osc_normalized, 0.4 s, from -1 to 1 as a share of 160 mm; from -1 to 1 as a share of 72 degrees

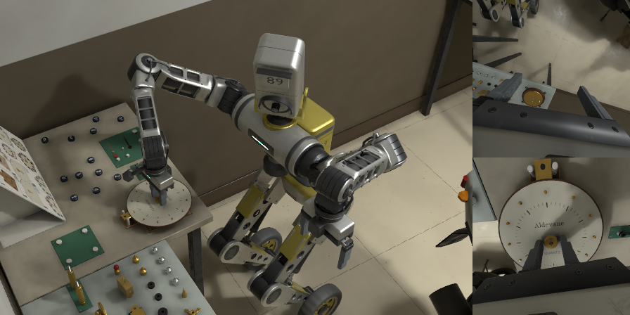R 414 -115 48, 0 0 -100, 2 -100 0, 33. L 325 466 334, 0 0 -100, 0 100 0, 110. Base. Camera 1021 1009 1469, -45 -55 -70, -78 62 1

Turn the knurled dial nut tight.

[0.004, -0.003, 0.004, -0.002, 0.001, 0.678, 0.39, 0.000, 0.000, 0.000, 0.000, 0.000, 0.000, -1.00, 0.000, 0.000, 0.000]
